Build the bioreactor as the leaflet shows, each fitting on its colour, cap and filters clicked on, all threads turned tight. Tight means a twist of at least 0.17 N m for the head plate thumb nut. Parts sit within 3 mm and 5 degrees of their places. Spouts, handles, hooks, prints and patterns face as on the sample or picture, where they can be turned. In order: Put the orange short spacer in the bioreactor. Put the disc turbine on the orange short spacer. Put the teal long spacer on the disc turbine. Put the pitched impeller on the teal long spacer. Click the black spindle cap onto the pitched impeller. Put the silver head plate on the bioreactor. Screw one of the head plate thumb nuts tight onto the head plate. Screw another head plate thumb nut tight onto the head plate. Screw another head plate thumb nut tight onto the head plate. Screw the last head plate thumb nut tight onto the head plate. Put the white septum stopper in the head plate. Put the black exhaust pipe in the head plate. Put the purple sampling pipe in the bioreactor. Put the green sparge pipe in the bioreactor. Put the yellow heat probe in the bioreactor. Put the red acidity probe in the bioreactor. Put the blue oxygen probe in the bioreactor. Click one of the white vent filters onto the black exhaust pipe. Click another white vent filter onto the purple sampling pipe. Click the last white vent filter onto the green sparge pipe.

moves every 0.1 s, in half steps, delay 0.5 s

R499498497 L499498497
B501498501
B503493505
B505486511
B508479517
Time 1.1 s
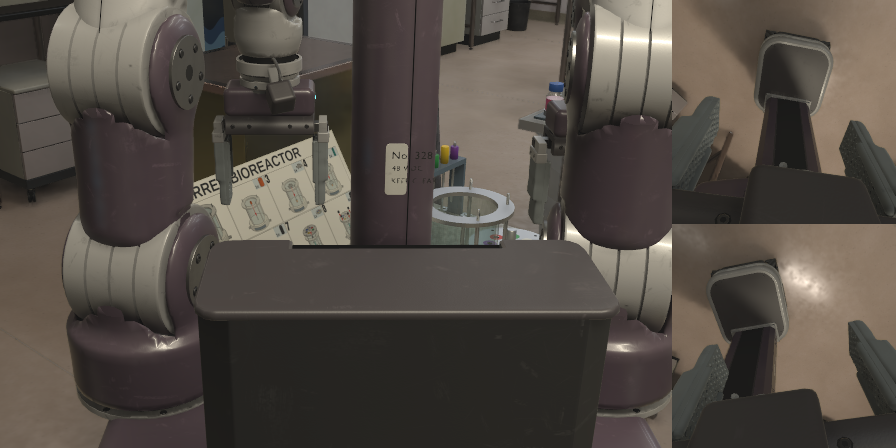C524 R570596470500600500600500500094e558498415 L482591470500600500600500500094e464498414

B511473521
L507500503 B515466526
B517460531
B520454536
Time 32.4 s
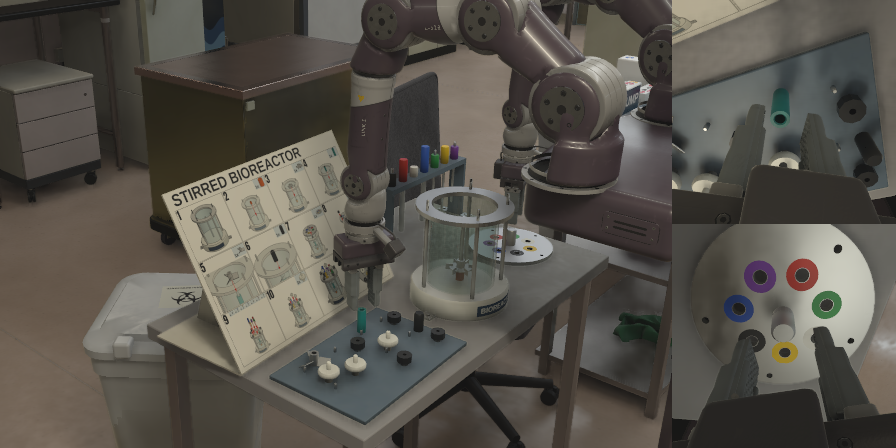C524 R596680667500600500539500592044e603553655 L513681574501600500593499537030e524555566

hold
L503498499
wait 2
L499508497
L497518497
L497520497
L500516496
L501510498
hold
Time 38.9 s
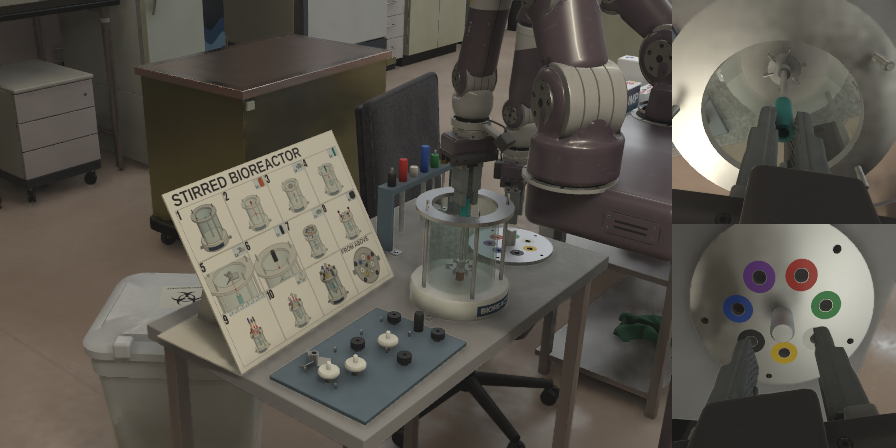C524 R596680667500600500539500592044e603553655 L560647609500600500592500539014e567527579

L501562498
L502560496
L502546496
L502530496
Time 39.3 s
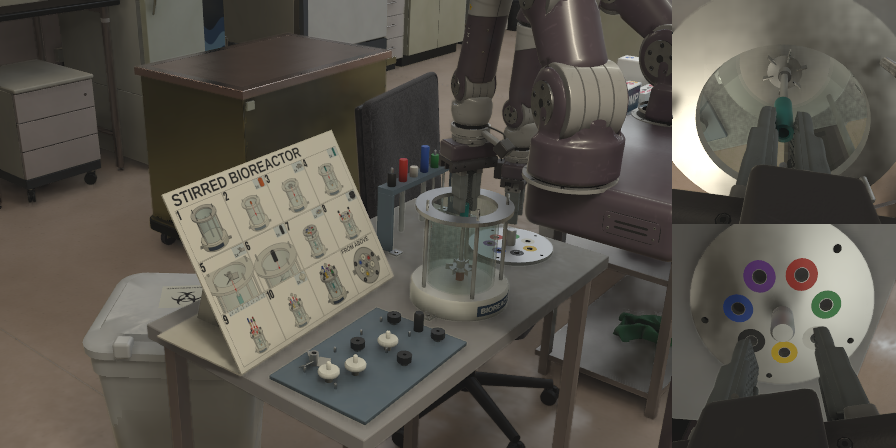C524 R596680667500600500539500592044e603553655 L560652609500600499592500539014e567529581

hold
L500502496
hold
hold
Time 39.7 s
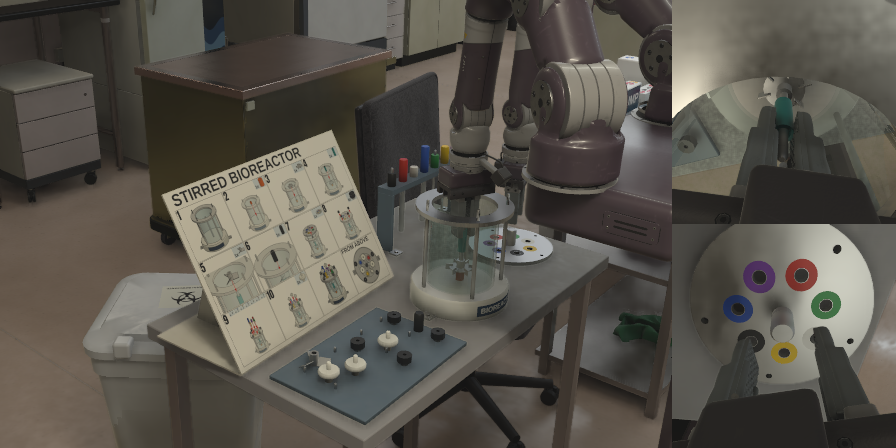C524 R596680667500600500539500592044e603553655 L560664609500600499592501539014e565540587

L502498496500500500510
L502498496500500500509
hold
hold
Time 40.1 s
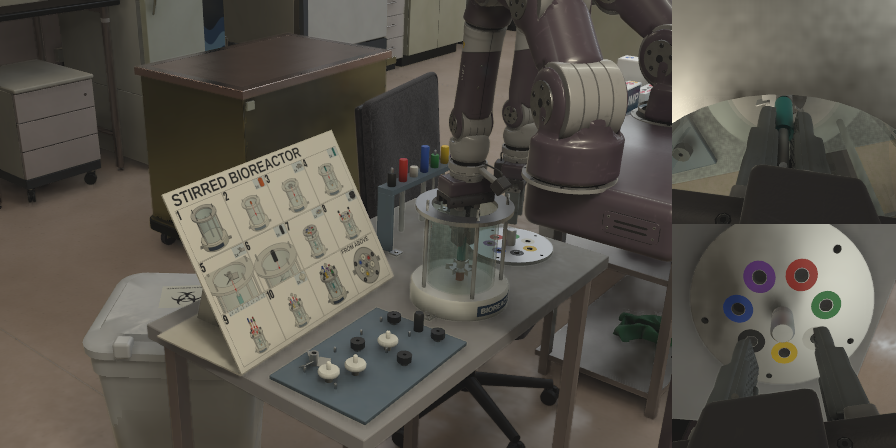C524 R596680667500600500539500592044e603553655 L560667609500600500592500539014e565543588

hold
hold
L499484497
L501464498
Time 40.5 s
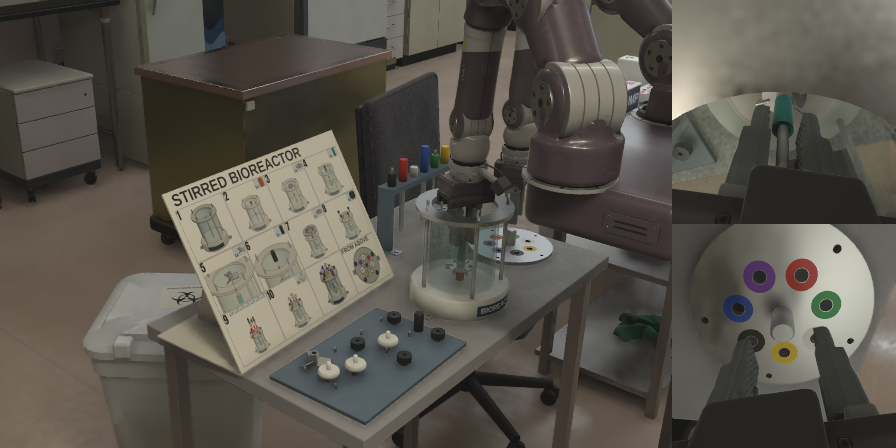C524 R596680667500600500539500592044e603553655 L560667608500600500592500539023e565543588

L501434498
L500410496
L492402490
L479408479500500500506
L454430457
L431452435
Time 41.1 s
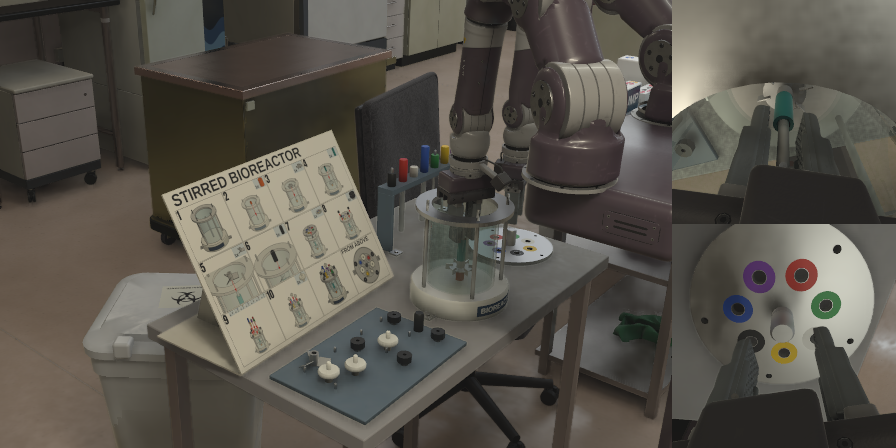C524 R596680667500600500539500592044e603553655 L560664609500600500592500539023e565540587

L418474423
L414488419498502499500
L414498419
L414504419
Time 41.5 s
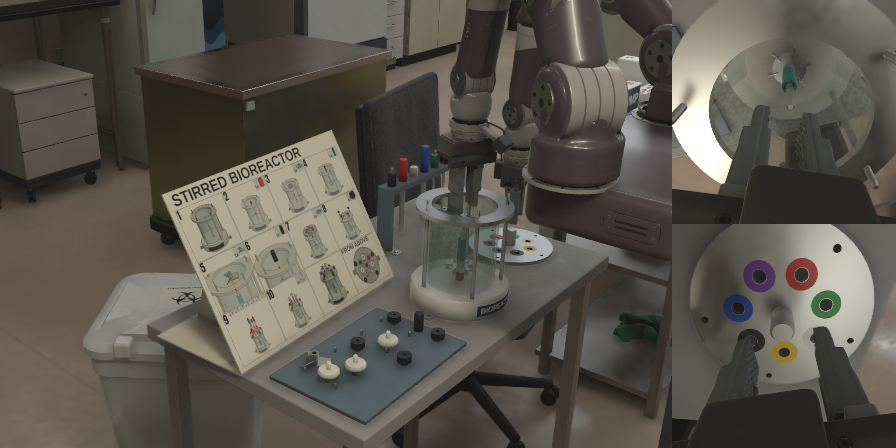C524 R596680667500600500539500592044e603553655 L558645607499600500592500539027e566525577

L414510419
L415514417498502504500
L414520419
L416524420
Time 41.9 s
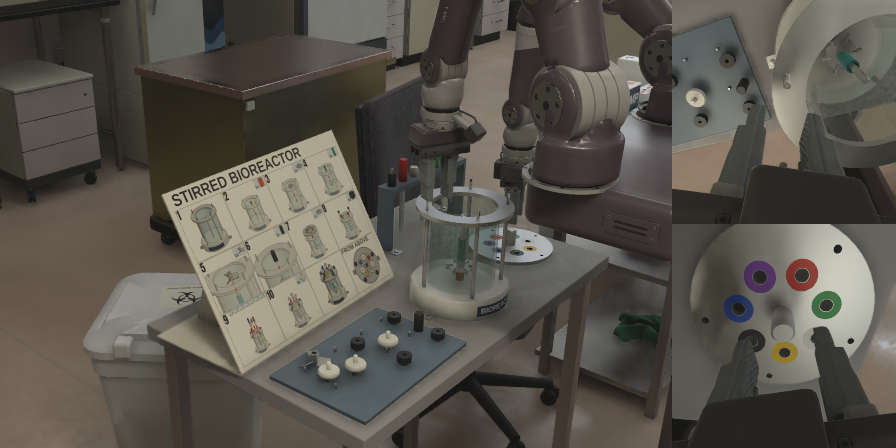C524 R596680667500600500539500592044e603553655 L543639593501600501592499538029e557519566

L419532422
L420540424
L425554428499502502500
L430566433
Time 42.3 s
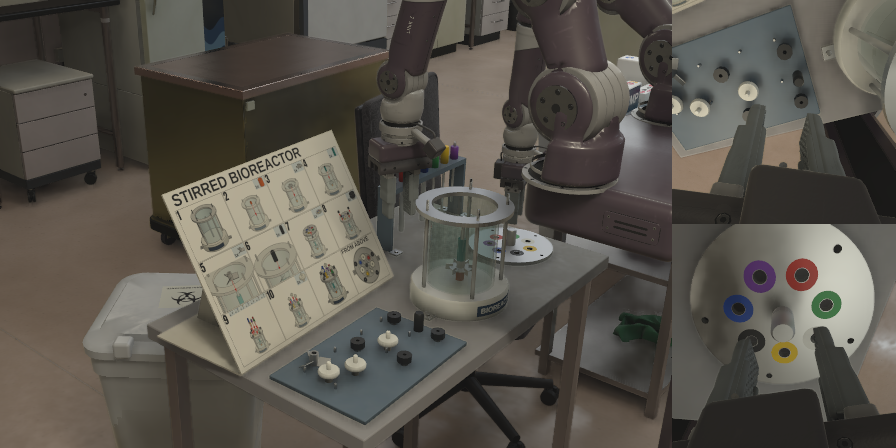C524 R596680667500600500539500592044e603553655 L525641577501600501593499537029e545519557

L439578441
L450588451
L465594462
L477592474
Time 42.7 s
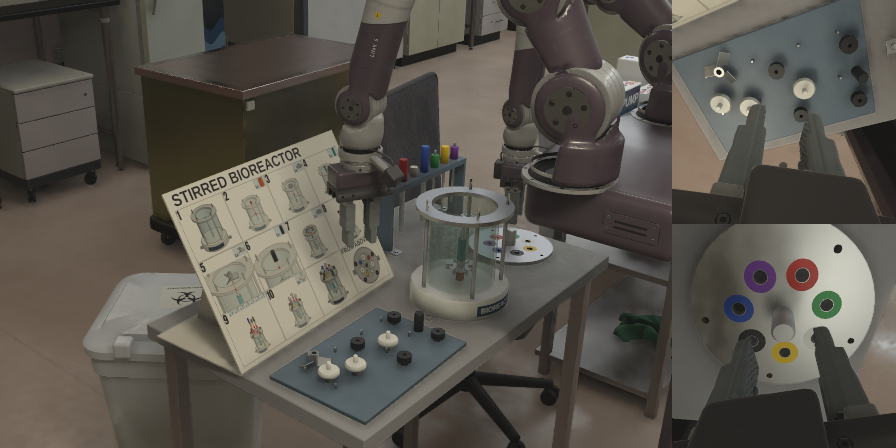C524 R596680667500600500539500592044e603553655 L508647562501600501593499537029e532526549

L489574486
L497554492
L500530496
L501514498499500502500
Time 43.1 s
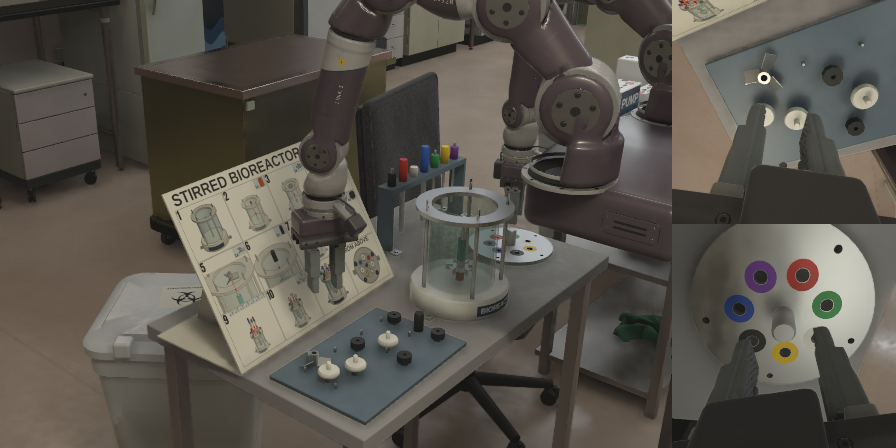C524 R596680667500600500539500592044e603553655 L495663550501600501593499536029e518540542

L500504500
hold
hold
hold
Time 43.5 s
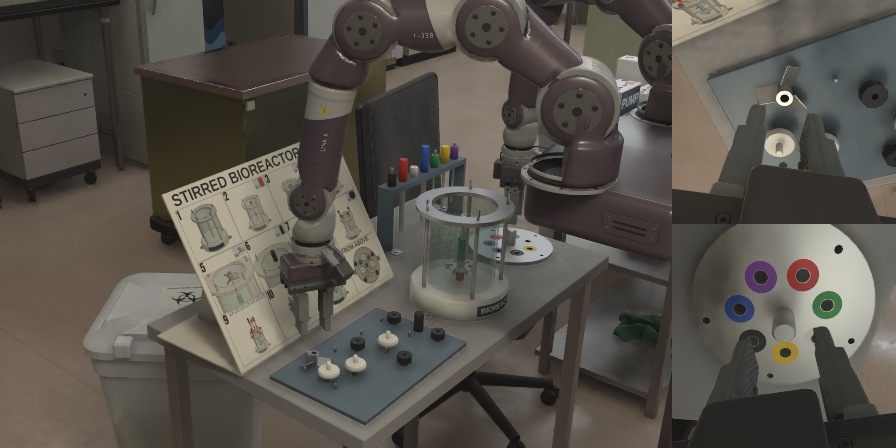C524 R596680667500600500539500592044e603553655 L492679547501600500593499536029e512555541

hold
hold
L504498500
hold
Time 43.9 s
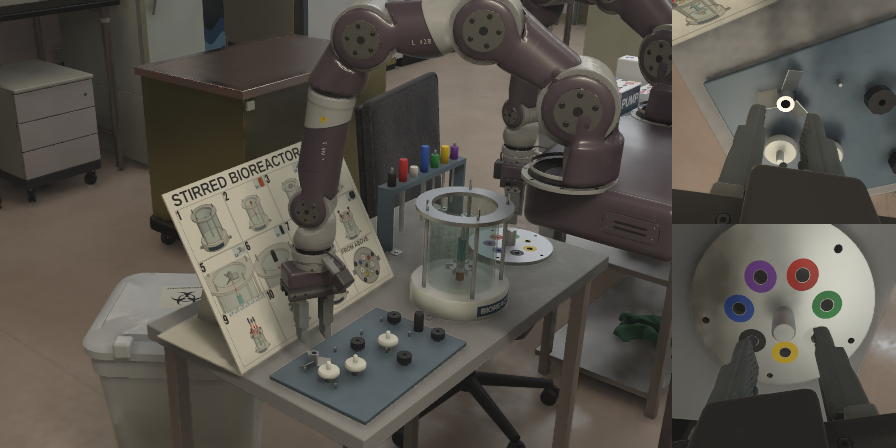C524 R596680667500600500539500592044e603553655 L492681547500600500593500536029e511557541

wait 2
L502510501
L503522503
L503536503
L502540501
Re501502498 L503534499e487534505
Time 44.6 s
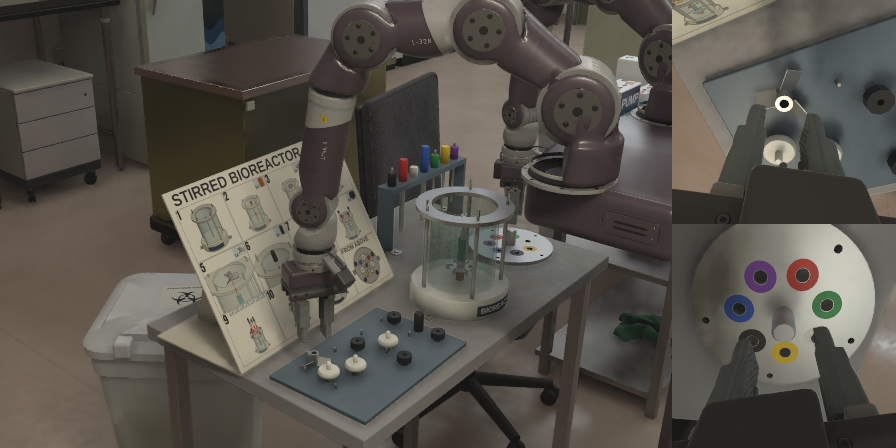C524 R596680667500600500539500592044e603553655 L492681547500600500593500536029e512557541

L501522498
L501510498
hold
hold
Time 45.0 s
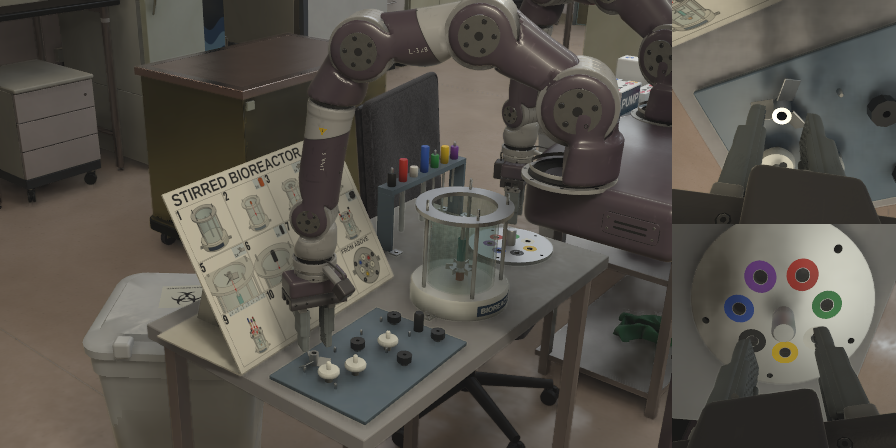C524 R596680667500600500539500592044e603553655 L492687548500600500593500536029e511561542

L503498499500500500481
hold
hold
hold
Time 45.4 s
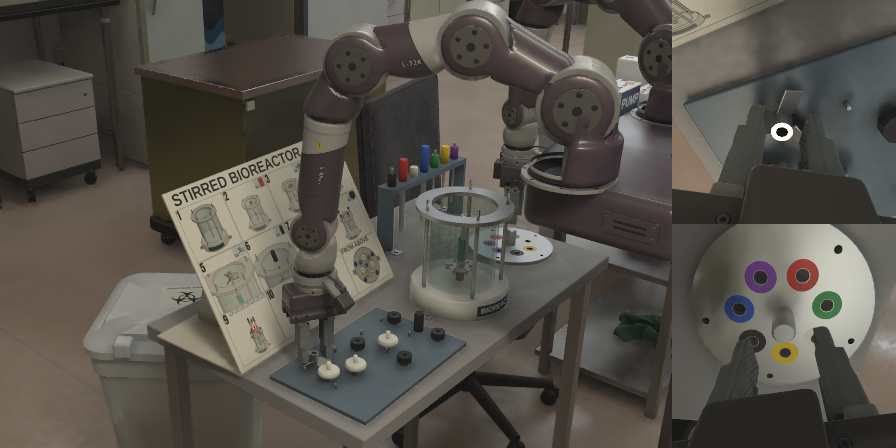C524 R596680667500600500539500592044e603553655 L492691547500600500593500536029e509566543

hold
L503498499500500500494
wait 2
L500484500
L502464501
L504432502
L509406504
L517392512500494500500
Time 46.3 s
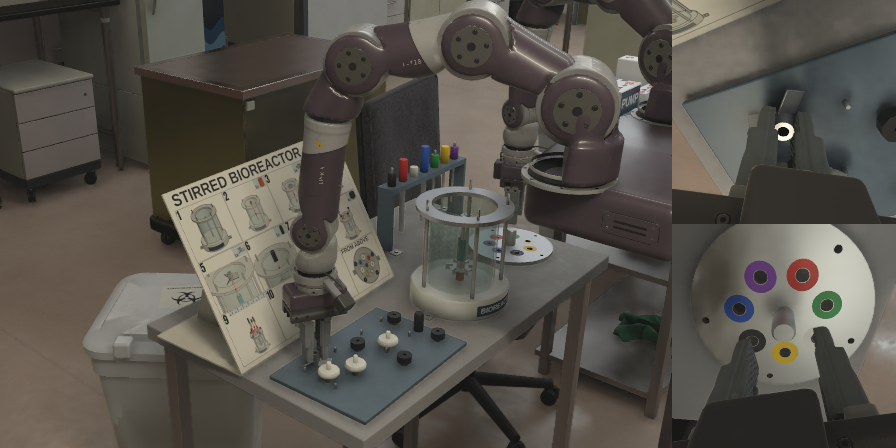C524 R596680667500600500539500592044e603553655 L492691547500600500593500536014e509566543

L526388521500486500500
L536392532501478498500
L545400540501472498500
L556412550501466498500
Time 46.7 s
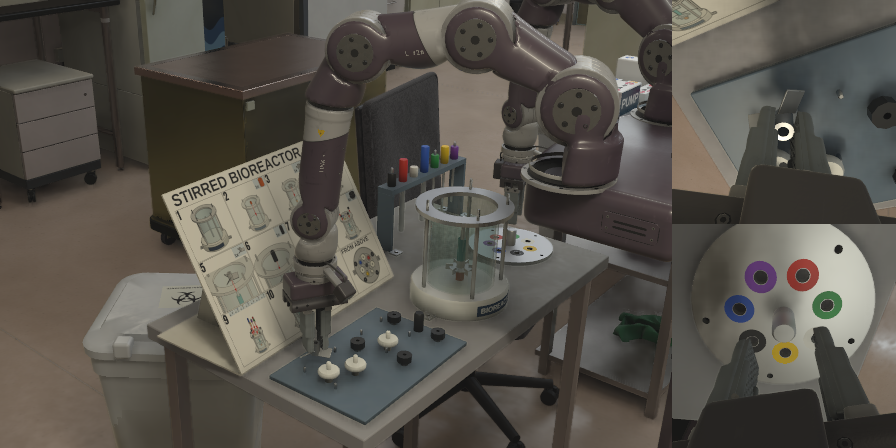C524 R596680667500600500539500592044e603553655 L492684548500600500593500536014e510559543

L566422558501462498500
L574434564501460498500
L579444569501458498500
L583454573502456496500
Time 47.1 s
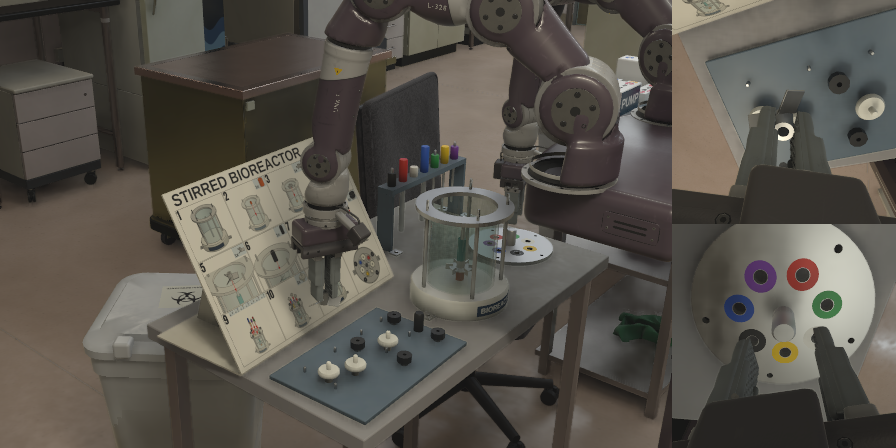C524 R596680667500600500539500592044e603553655 L497662552499600500590501544014e519538544

L584464576502456496500
L586472577502456496500
L588478577503456499500
L590484578503456499500
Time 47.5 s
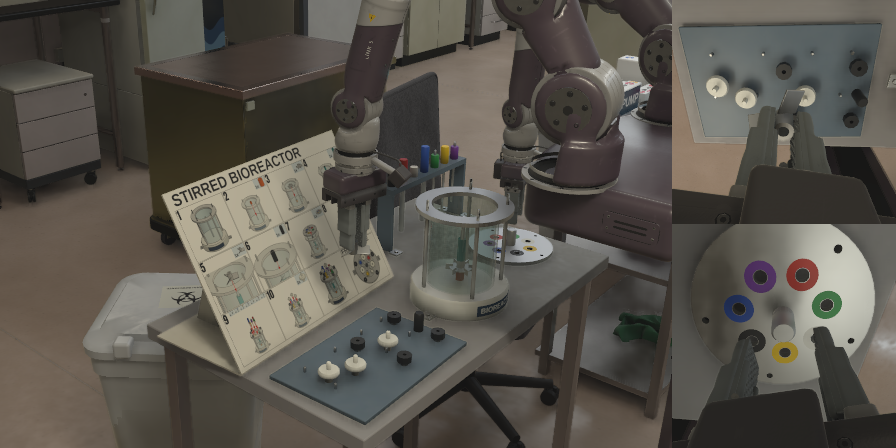C524 R596680667500600500539500592044e603553655 L510645563499600500575501566014e534523550

L591490579502458496500
L590496578502462496500
L588504577503464499500
L581520572503470499500
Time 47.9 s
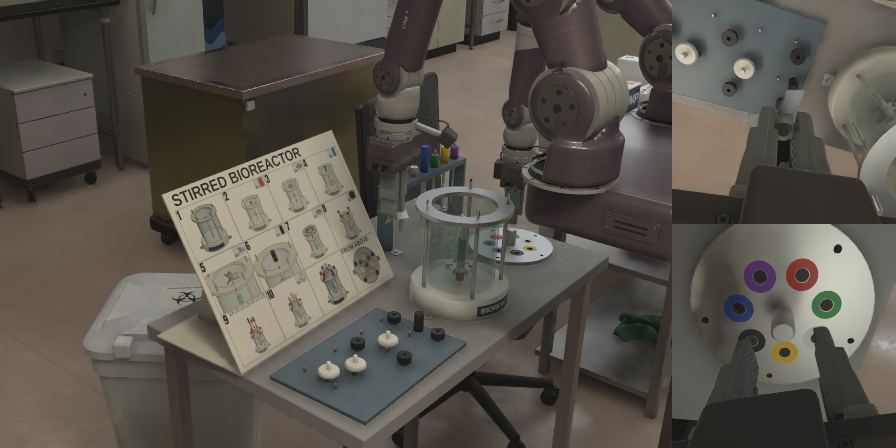C524 R596680667500600500539500592044e603553655 L527638578499600499551501586014e547517558

L573536562502476496500
L549546542502484496500
L526548521503490499500
L510534507
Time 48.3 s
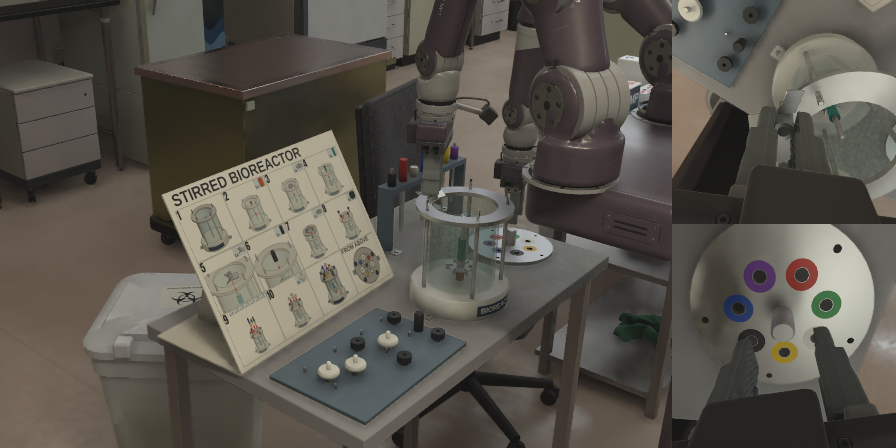C524 R596680667500600500539500592044e603553655 L545636595499600499524501597014e560516566

L504516500
L501504498
hold
L501500498
